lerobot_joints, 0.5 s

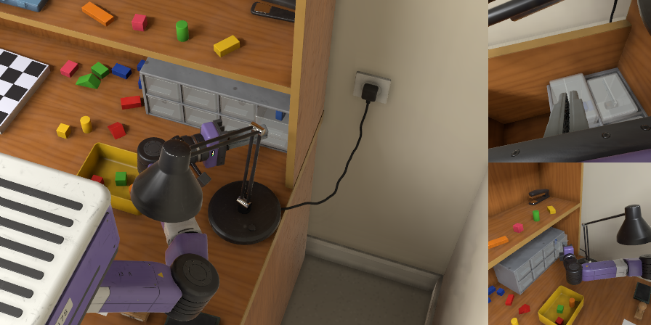R joints 63 60 -98 101 -24 -88 0, 946 -274 122, 66 -74 -12, -8 8 -99, 4. Torso joints 288. Camera -154 -639 1605, 55 20 -81, 34 -94 -1
{"j1.pos": 63.0, "j2.pos": 60.2, "j3.pos": -97.5, "j4.pos": 101.2, "j5.pos": -24.0, "j6.pos": -88.3, "j7.pos": 0.3, "grip.pos": 4, "t1.pos": 287.6}

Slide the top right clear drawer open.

{"j1.pos": 73.3, "j2.pos": 59.3, "j3.pos": -103.9, "j4.pos": 114.9, "j5.pos": -26.2, "j6.pos": -93.1, "j7.pos": -1.4, "grip.pos": 0, "t1.pos": 286.9}
